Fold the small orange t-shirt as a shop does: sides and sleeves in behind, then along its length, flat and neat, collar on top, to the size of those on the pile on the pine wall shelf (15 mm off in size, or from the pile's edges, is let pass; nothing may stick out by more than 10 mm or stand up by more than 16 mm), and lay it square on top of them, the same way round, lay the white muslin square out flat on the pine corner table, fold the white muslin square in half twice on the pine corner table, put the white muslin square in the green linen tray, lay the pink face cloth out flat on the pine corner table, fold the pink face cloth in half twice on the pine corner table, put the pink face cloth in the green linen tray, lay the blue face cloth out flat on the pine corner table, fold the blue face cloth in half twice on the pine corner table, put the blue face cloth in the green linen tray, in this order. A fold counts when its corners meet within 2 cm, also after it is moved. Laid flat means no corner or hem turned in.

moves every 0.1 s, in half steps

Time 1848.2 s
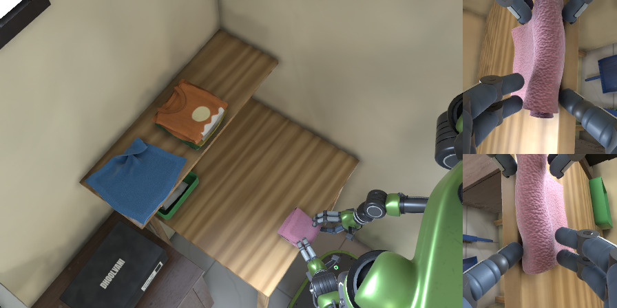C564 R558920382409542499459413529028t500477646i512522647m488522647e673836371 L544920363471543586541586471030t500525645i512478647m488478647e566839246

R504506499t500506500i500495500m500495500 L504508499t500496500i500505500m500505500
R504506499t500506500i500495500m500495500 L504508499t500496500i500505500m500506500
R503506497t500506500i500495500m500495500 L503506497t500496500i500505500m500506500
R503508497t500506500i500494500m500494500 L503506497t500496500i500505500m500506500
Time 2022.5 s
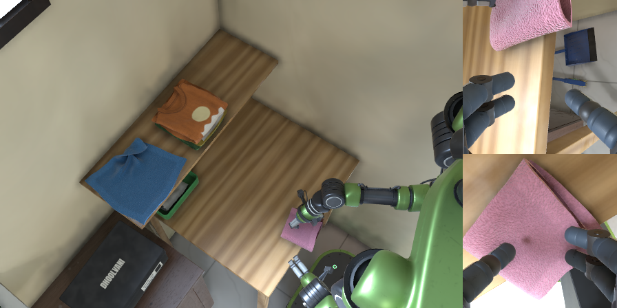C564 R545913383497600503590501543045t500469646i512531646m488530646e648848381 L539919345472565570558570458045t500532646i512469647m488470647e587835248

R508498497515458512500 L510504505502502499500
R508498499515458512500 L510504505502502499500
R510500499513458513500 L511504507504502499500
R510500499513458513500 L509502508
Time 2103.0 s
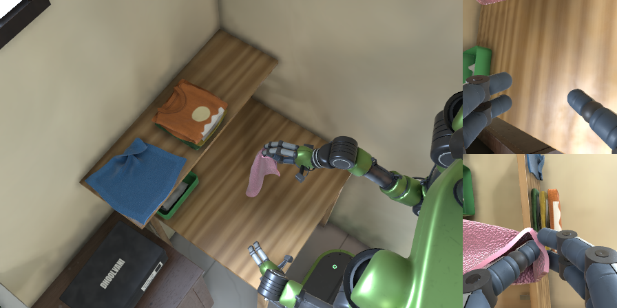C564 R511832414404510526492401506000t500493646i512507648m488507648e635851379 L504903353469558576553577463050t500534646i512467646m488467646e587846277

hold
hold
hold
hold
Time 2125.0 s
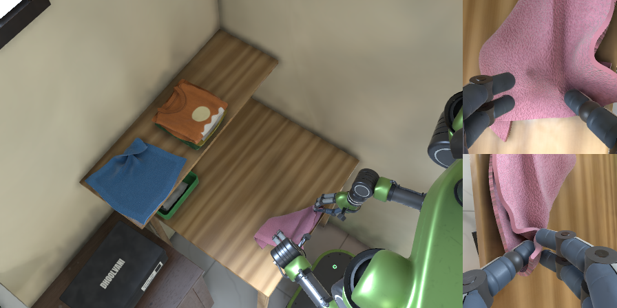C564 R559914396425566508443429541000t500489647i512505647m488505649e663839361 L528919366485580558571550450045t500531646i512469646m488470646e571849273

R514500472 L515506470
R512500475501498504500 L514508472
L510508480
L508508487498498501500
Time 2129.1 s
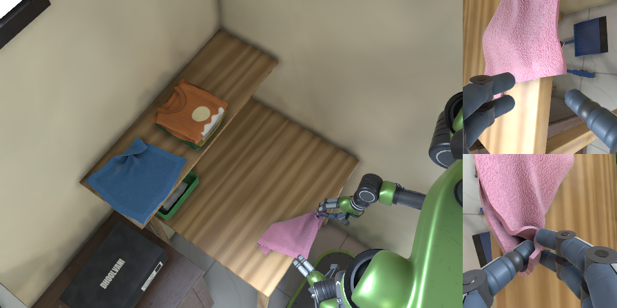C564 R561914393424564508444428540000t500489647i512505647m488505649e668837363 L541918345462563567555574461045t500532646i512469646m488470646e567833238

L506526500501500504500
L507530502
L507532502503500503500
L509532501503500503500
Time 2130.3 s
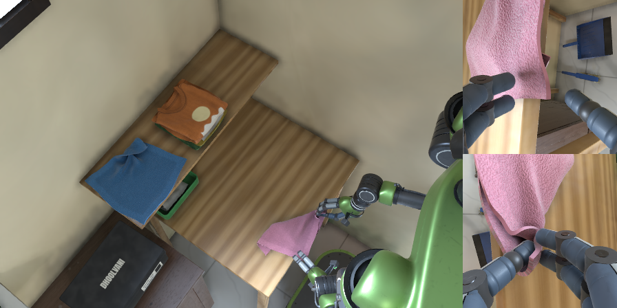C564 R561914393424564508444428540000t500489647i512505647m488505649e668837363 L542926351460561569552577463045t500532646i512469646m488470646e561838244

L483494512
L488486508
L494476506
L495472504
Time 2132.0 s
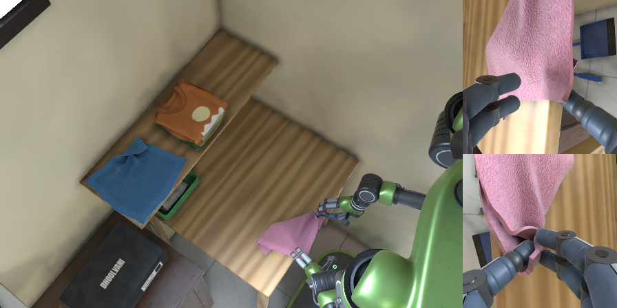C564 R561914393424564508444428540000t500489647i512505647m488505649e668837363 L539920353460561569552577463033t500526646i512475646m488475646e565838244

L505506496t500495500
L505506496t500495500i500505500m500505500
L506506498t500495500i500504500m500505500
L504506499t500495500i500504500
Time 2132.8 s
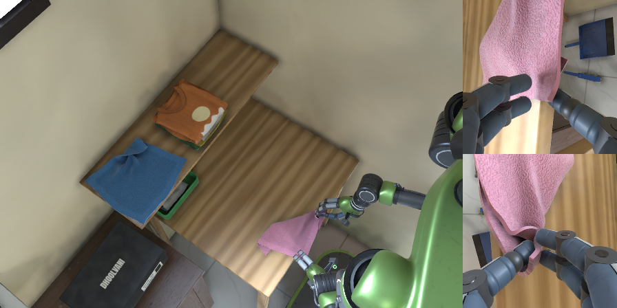C564 R561914393424564508444428540000t500489647i512505647m488505649e668837363 L541922352460561569552577463011t500514646i512485646m488486646e563838243

L505506496t500495500i500504500m500505500
L506506498t500495500i500504500m500505500
L504506499t500495500i500505500m500505500
L504506499t500495500i500505500m500505500
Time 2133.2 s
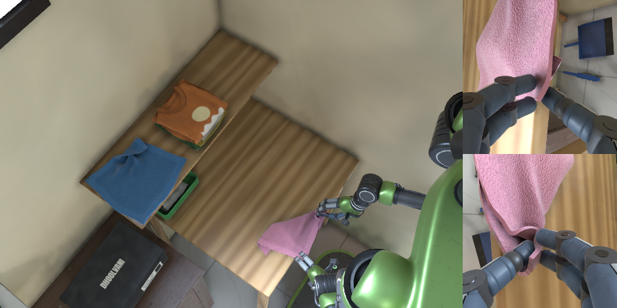C564 R561914393424564508444428540000t500489647i512505647m488505649e668837363 L541923351460561569552577463002t500509646i512489647m488491647e561837243

Lt500495500i500505500m500505500
Lt500494500i500505500m500506500
L502502499t500497499i500506499m500507499
Li500507499m500508498
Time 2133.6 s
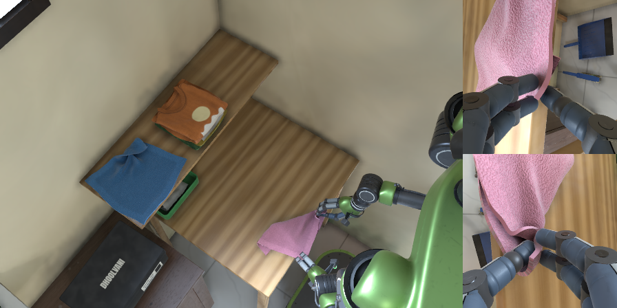C564 R561914393424564508444428540000t500489647i512505647m488505649e668837363 L542923351460561569552577463000t500508648i512490648m488492648e561838243

Li500508499m500508498
Li500508499
Lt500494497i500504498m500504498
Lt500488495i500507496m500508496
Lt500483492i500510494m500512494
Lt500481491i500513494m500514493
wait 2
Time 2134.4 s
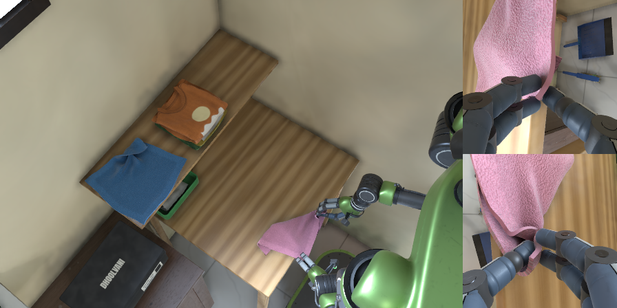C564 R561914393424564508444428540000t500489647i512505647m488505649e668837363 L542924351460561569552577463000t500510647i512493647m488494648e560838243

R503494503503500501500 L492484501501500502500
R506488506503500503500 L484468501
R507482508506500506500 L475454502501500504500
R510480509505500509500 L473448503
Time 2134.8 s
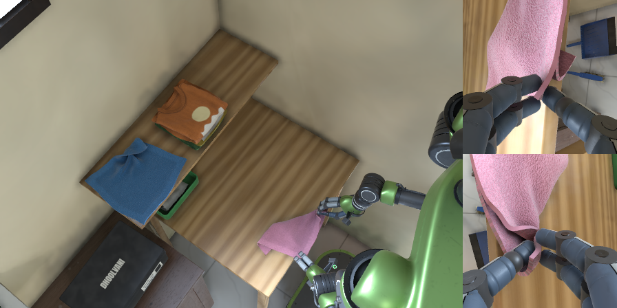C564 R561912393422562509445426539000t500489647i512505647m488505649e669836362 L539919351459560569552577463000t500510647i512493647m488494648e564837242

R510480509505500509500 L473448501
R508478510505500509500 L471446501503500503500
R505474513507500508500 L470446504
R499470515507500508500 L469444508504500505500
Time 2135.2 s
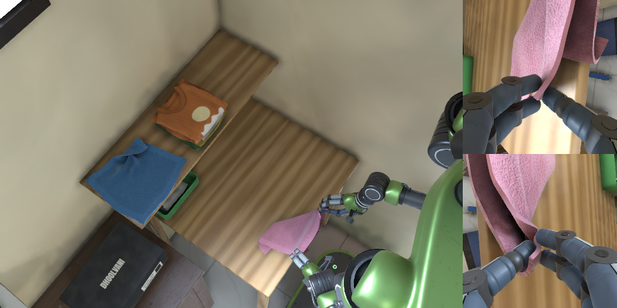C564 R563908395420558511449422537000t500489647i512505647m488505649e670834357 L535911352459559570551578464000t500510647i512493647m488494648e571835242

R489460518507500508500 L465438514504498507500
R480450522507502508500 L462434519505498509500
R469438527507502508500 L458430525505500509500
R462432530508502510500 L455428530508500510500
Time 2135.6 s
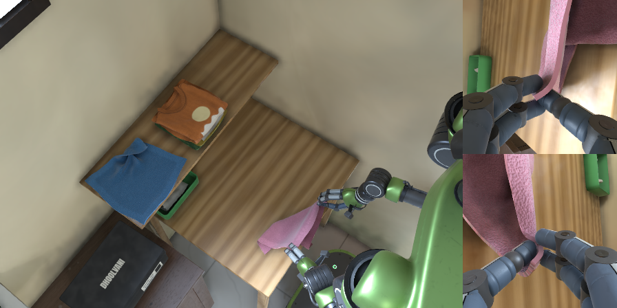C564 R559900399417554514452419534000t500490647i512505647m488505649e670834356 L529900355456555571547581466000t500506646i512494647m488500645e577835243

R456426532508502510500 L453426531508500510500m500508496
R454424533510502509500 L454424533508500510500
R454424533510502509500 L454424533508500510500
R454424533510502509500 L456424532508500510500
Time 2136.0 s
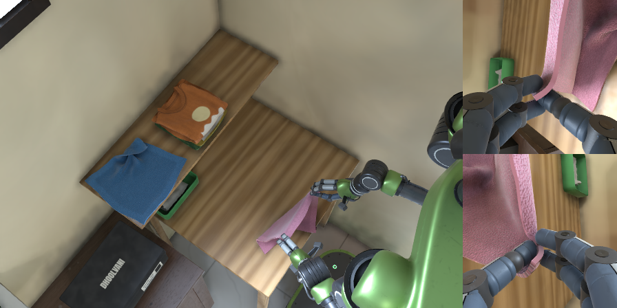C564 R552888404415549517457415530000t500490647i512505647m488505649e667836357 L522888360453550573543585469000t500506646i512494647m488500645e581837248

R454426533508502510500 L454426533508500512500
R452428533508502510500 L452428533508498512500
R449432536508502512500 L449432536508498512500
R446436540508502512500 L445434538508500510500
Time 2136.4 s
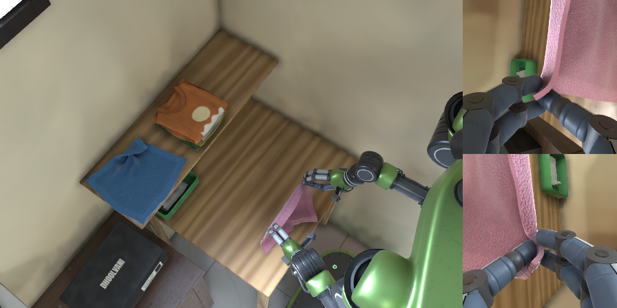C564 R545877409412544520462411527000t500490647i512505647m488505649e662839360 L514877365450544575538589473000t500506646i512494647m488500645e581840254

R442440541508502512500 L442440541506500511500
R441442543508502510500 L440444541506500511500
R441446543508502510500 L439446544508500510500
R440446541508502510500 L438446542508500510500
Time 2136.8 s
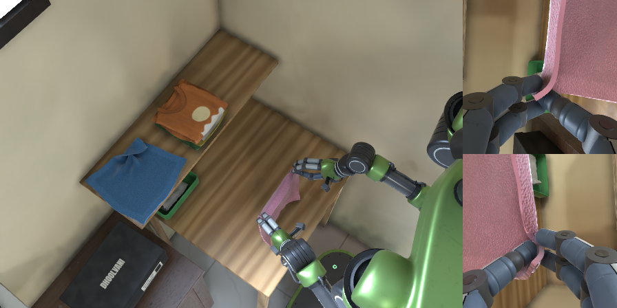C564 R535868416410538522467408524000t500490647i512505647m488505649e654844364 L505868372448538577533592477000t500506646i512494647m488499645e578845263

R440446541510502509500 L439446544508500510500
R440446541510502509500 L440446541508500512500
R440450541508502510500 L441450543508500512500
R440456541508500510500 L440456541508500510500
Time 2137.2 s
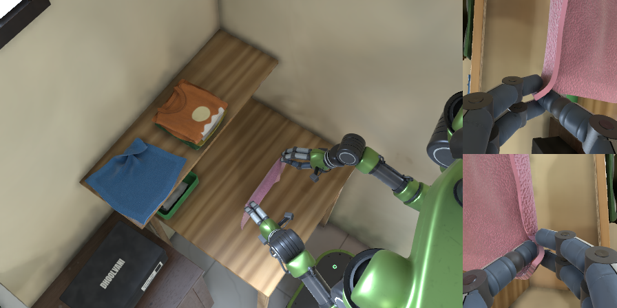C564 R526860422409532525472406520000t500490646i512505647m488505649e645848370 L495860379446532578527594480000t500506645i512494647m488499645e573849273

R440468541507500508500 L440466541505500509500
R442478541507500508500 L442478541505500509500
R442488541505500509500 L442488541505498509500
R444496540505500509500 L444496540505500509500
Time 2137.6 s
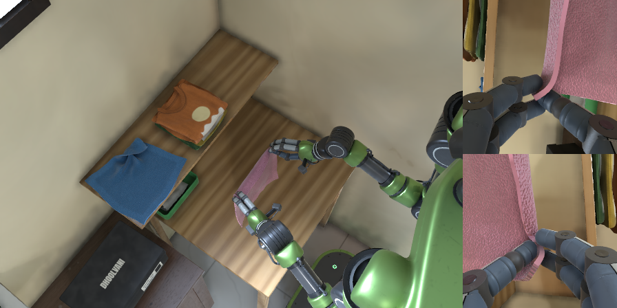C564 R516857429407527526477404516000t500490646i512505647m488505649e635851375 L486857386445527579523596483000t500506645i512494647m488499645e567851282

R446500540504500507500 L443500538506500506500
R446502540504500507500 L445502538506500506500
R444502540504502507500 L443502538504500507500
R448502539504502507500 L447502537504500507500
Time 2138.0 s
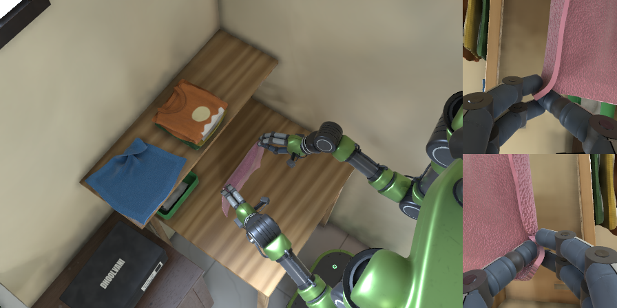C564 R507857436406523526480403514000t500490646i512505647m488505649e627852380 L477857392444523580520597486000t500506645i512494647m488499645e561852289

R463502527 L462502526
R480500515
L493498504
hold
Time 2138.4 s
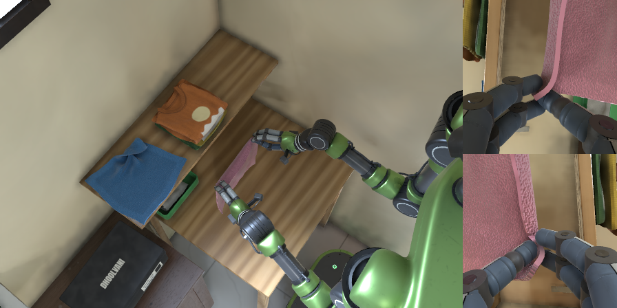C564 R503857439406521527482403513000t500490646i512505647m488505649e623852382 L473857395444521580518597487000t500506645i512494647m488499645e558852292

hold
hold
hold
hold
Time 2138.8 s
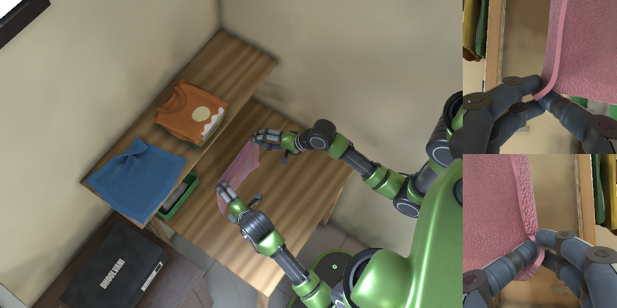C564 R503857438406521527482403513000t500490646i512505647m488505649e623852382 L473857395444521580518597487000t500506645i512494647m488499645e558852292

hold
hold
hold
hold
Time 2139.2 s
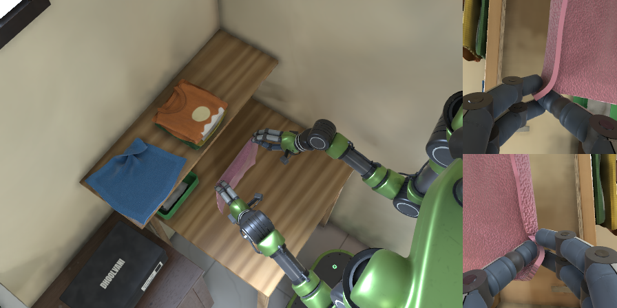C564 R503857438406521527482403513000t500490646i512505647m488505649e623852382 L473857395444521580518597487000t500506645i512494647m488499645e558852292

hold
hold
hold
hold
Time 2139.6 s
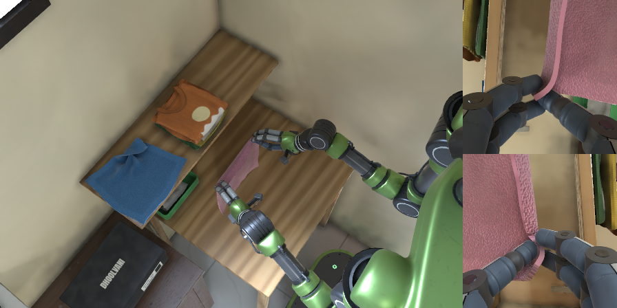C564 R503857439406521527482403513000t500490646i512505647m488505649e623852382 L473857395444521580518597487000t500506645i512494647m488499645e558852292

hold
hold
hold
hold
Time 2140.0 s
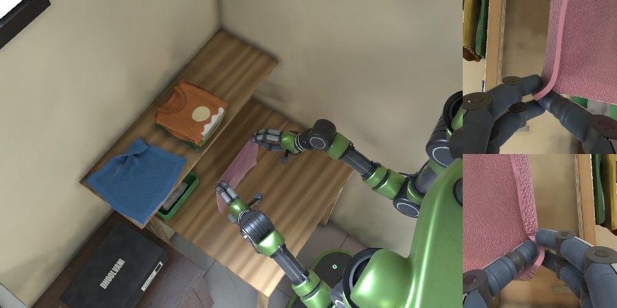C564 R503857438406521527482403513000t500490646i512505647m488505649e623852382 L473857395444521580518597487000t500506645i512494647m488499645e558852292

hold
hold
hold
hold
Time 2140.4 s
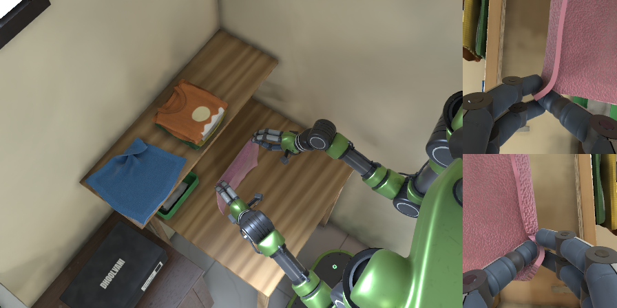C564 R503857438406521527482403513000t500490646i512505647m488505649e623852382 L473857395444521580518597487000t500506645i512494647m488499645e558852292

hold
hold
hold
hold
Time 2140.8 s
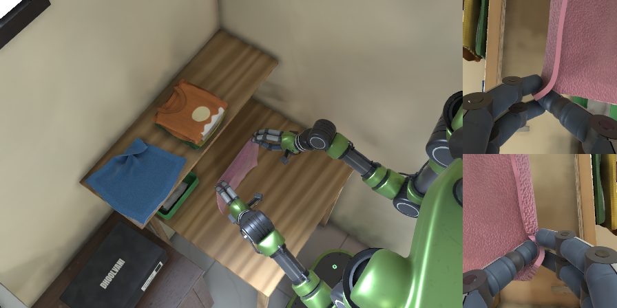C564 R503857438406521527482403513000t500490646i512505647m488505649e623852382 L473857395444521580518597487000t500506645i512494647m488499645e558852292

hold
hold
hold
R498512501499500498500 L498514501499500498500
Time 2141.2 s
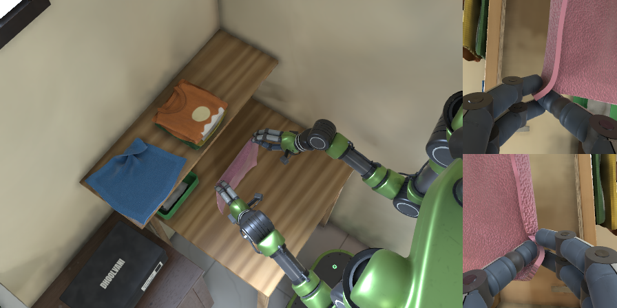C564 R503857438406521527482403513000t500490646i512505647m488505649e623852382 L473857395444521580518597487000t500506645i512494647m488499645e558852292

R495528504499500496500 L495528504497500497500
R493540504496498495500 L495540504496500495500
R498544501 L498544501496500495500
R508544493496500495500 L508544493496500495500
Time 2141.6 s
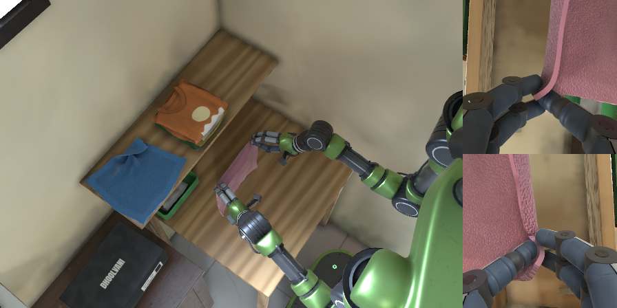C564 R502864439406524526480403515000t500490646i512505647m488505649e622852383 L472863395444524580520597485000t500506645i512494647m488499645e558852293

R520542485496500495500 L520544485496500495500
R532542476496500495500 L532542476496500495500
R543542471496500495500 L543542471496500495500
R546542467496500495500 L546542467496500495500
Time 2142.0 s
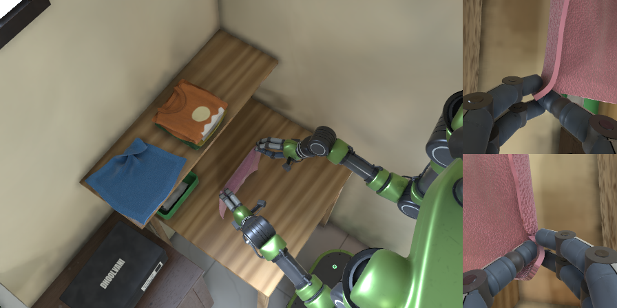C564 R507871436407527525477404517000t500490646i512505647m488505649e626852380 L477871392445527579523596483000t500506645i512494647m488499645e561852289

R550542466496500493500 L549542464496500493500
R551544464496500493500 L549542464496500493500
R551544464495500491500 L551544464495500491500
R553544463495500491500 L553544463495500491500
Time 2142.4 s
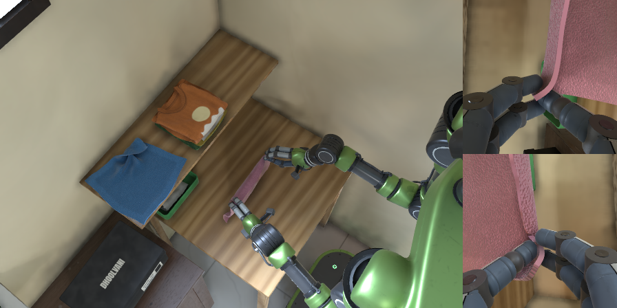C564 R515878430408531525473406519000t500490646i512505647m488505649e634851376 L484877387446531578527594481000t500506645i512494647m488499645e566851283

R553542463495500491500 L552544461495500491500
R553542463495500491500 L552544461494500494500
R553544463493500492500 L552544461493500492500
R554546460493500492500 L555546462493500492500
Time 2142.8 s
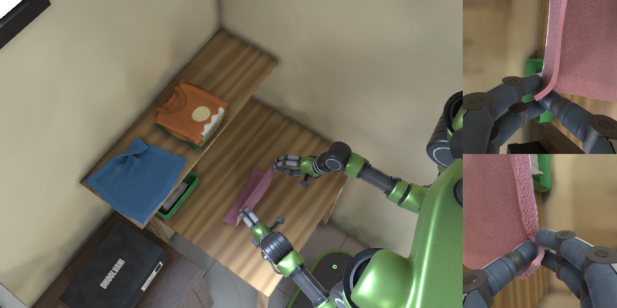C564 R523885425410536524469408522000t500490646i512505647m488505649e641850372 L492885381447536577531592478000t500506645i512494647m488499645e571850277

R554548460492500490500 L555546462492500490500
R554548460492500490500 L554548460492500490500
R554550460492500488500 L554548460492500488500
R554550460492500488500 L554550460492500488500
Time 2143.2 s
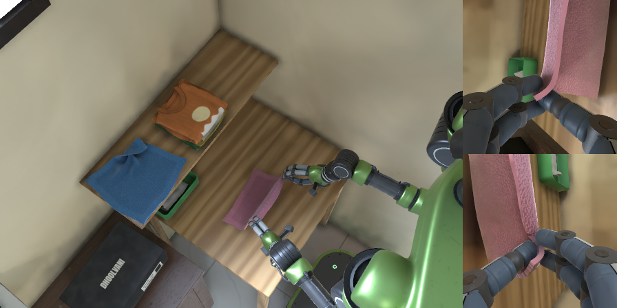C564 R531893419412542522463411526000t500490646i512505647m488505649e647847368 L501892375450543575536589474000t500506645i512494647m488499645e575848271

R555550462492500488500 L554550460492500488500
R555550462492500488500 L552550461492500488500
R553548463492500488500 L553548463492500488500
R551546464492500490500 L551546464492500488500
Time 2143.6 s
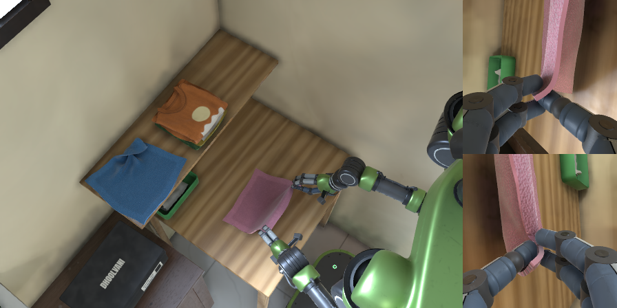C564 R539900413415549520458414530000t500490646i512505647m488505649e653845365 L509900369452549573542586470000t500506645i512494647m488499645e578845265

R550544466492500490500 L549544464492500490500
R548542467494500489500 L547542465492500490500
R546540467494500489500 L546540467495500491500
R544538468494500489500 L544540468495502491500
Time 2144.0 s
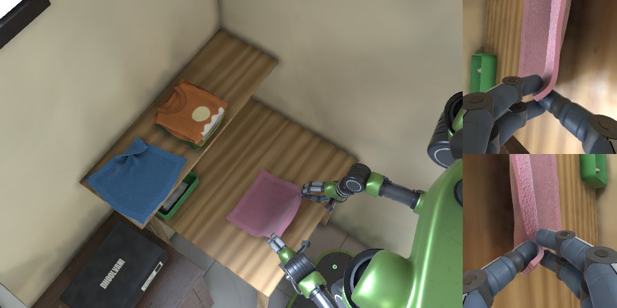C564 R547907407418554518453418533000t500490646i512505647m488505649e658843364 L516907364455554571546582467000t500506645i512494647m488499645e579843260

R544538468493500492500 L544540468495502491500
R544538468493500492500 L545538470493500492500
R543536471493500492500 L543534471493500492500
R541532471 L541532471496500493500
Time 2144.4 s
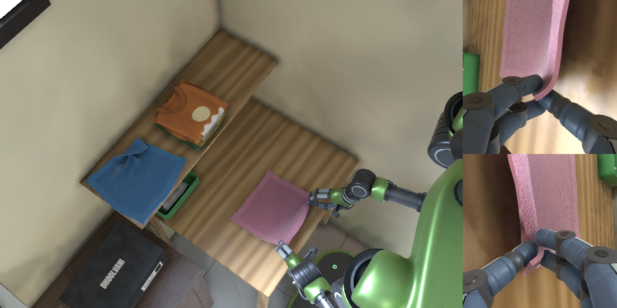C564 R554913403420558516450421536000t500490646i512505647m488505649e662841362 L523913359458558570550579464000t500506645i512494647m488499645e579841256

R539528472496500495500 L539528472496500495500
R538526474 L539526472
R538524474 L535522473499500496500t500486493
R536522475499500498500 L535522473
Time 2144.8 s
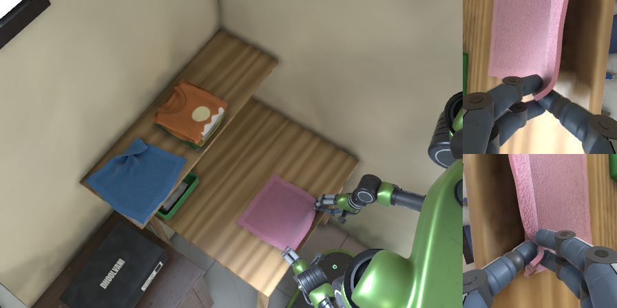C564 R560917398421560516448423537000t500490646i512504647m488505649e666838362 L529917355459560569552577463000t500506645i512494647m488499645e578839251

R536522475 L536522475
R536522475499500498500 L536522475
R532520476 L532520476
R524514483 L523516482
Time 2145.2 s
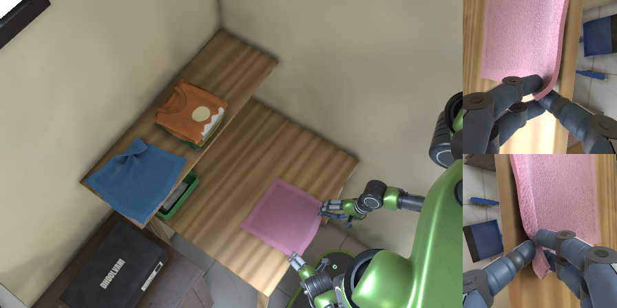C564 R565921395422561516448423537000t500490646i512504647m488505649e670836362 L535921351459560569552577463000t500506645i512494647m488499645e574837246

hold
hold
R502502499 L502500499497500499500
hold
